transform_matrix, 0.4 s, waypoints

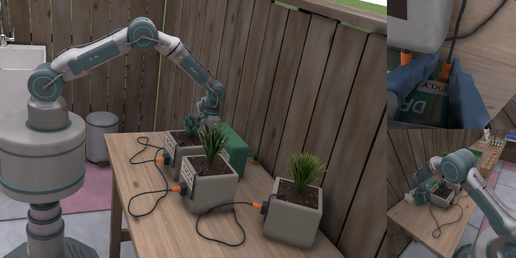R 628 -264 883, -3 2 -100, 25 97 1, 27. Base. Camera -322 -1451 1646, 54 73 -42, 83 -54 12
matrix: -0.967 0.252 -0.031 0.628 0.251 0.968 0.022 -0.264 0.036 0.013 -0.999 0.883; gripper: 0.027
base: 0.000 0.000 0.000

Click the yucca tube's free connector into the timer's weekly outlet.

matrix: -0.967 0.252 -0.031 0.624 0.251 0.968 0.021 -0.262 0.035 0.012 -0.999 0.908
base: 0.000 0.001 0.000
